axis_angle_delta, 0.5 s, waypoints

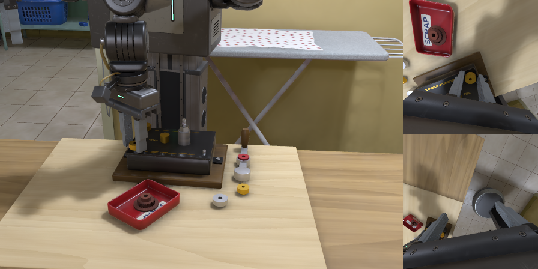R 457 -192 1137, 1 1 -100, -73 -68 -1, 110. L 568 129 962, 0 1 -100, -47 -88 -1, 30. Base. Camera 1326 458 1390, -87 -22 -45, -25 97 1

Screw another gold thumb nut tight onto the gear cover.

right position: -0.1 0.0 0.0
left position: 0.0 0.0 0.0; rotation: 0.00 0.00 1.00 35.7; gripper: 0.0
base: 0.0 0.0 0.0
